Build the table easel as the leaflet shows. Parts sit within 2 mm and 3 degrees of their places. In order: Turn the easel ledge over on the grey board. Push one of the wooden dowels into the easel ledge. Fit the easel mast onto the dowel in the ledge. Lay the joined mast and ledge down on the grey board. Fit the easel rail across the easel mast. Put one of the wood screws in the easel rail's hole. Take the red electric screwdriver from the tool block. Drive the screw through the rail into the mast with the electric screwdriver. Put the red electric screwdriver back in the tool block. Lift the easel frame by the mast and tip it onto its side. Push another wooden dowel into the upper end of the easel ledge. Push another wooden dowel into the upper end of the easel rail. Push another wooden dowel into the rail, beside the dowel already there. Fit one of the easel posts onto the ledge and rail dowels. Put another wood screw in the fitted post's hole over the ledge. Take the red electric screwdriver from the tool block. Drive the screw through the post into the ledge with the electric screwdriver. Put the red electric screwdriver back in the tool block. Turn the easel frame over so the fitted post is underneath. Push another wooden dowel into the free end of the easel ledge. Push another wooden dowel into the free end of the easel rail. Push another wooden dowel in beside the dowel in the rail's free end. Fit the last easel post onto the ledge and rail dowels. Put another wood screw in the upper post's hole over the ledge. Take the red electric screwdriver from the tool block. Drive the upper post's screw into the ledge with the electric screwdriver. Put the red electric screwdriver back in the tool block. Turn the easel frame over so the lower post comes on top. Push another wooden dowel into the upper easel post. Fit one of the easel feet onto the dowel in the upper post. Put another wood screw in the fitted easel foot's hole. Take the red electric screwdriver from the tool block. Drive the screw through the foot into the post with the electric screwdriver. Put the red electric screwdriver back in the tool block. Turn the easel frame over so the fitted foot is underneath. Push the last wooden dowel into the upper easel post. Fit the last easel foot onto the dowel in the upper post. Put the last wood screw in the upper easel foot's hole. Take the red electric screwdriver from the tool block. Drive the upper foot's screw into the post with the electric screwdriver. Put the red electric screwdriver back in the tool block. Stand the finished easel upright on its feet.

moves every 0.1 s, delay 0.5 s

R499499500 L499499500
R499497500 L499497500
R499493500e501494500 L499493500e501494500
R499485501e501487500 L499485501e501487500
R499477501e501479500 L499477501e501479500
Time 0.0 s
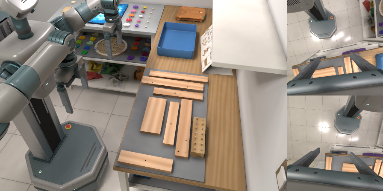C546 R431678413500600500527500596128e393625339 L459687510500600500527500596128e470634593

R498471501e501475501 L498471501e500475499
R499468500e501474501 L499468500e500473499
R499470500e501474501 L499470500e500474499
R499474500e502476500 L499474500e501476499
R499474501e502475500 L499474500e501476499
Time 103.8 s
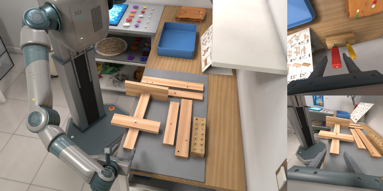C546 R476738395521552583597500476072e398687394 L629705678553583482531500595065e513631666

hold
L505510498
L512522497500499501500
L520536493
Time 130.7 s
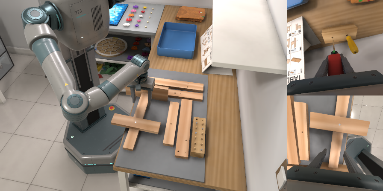C546 R493736464502600506403500525072e430674400 L644708674553583482531501595042e529638655

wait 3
R499499500
hold
L497498499
L497507499501500500500
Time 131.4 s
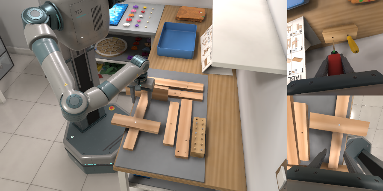C546 R493737463502600506403500525072e430674400 L643707673553583482531501595042e528638656

L497518500
L497527500
L497530500
L497531500
L497530500
L497525500e519503481
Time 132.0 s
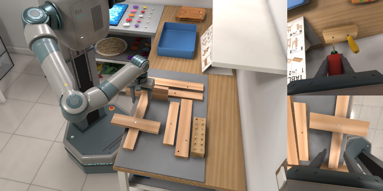C546 R493736463502600506403500525072e430674400 L643709673553583483531500595042e528639656

L497519500
L497510500
L497503500501500499500
hold
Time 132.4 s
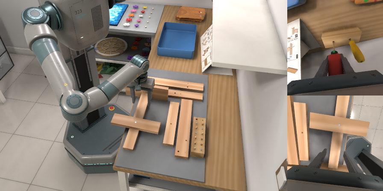C546 R493736463502600506403500525072e430674400 L643721673553583483531500595042e533639651

hold
hold
R499510501
R498521501501499500500
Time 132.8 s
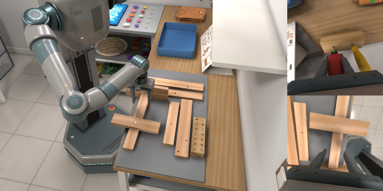C546 R493736463502600506403500525072e430674400 L643728673553583482531500595042e537640647

R498531502
R499531501
R499528502
R499522502
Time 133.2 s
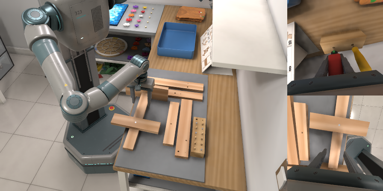C546 R493736463502600506403500525072e430675400 L643728673554583483531500595042e537640648

R499514502
hold
hold
hold
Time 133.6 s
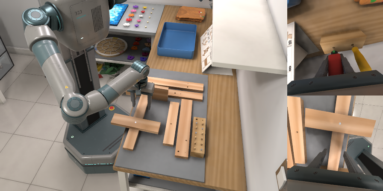C546 R493747464501600507403499524072e428680402 L643728673554583483531500595042e537640648

R498499499500500499460
R498499499500500499460
R498499500500500500460
R499499500500500500490
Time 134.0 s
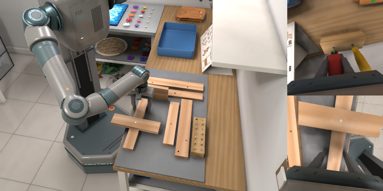C546 R493751464501600507403500524072e428682403 L643728673554583483531500595042e537640648

R499499500500500500490
R499499500500500500490
hold
hold
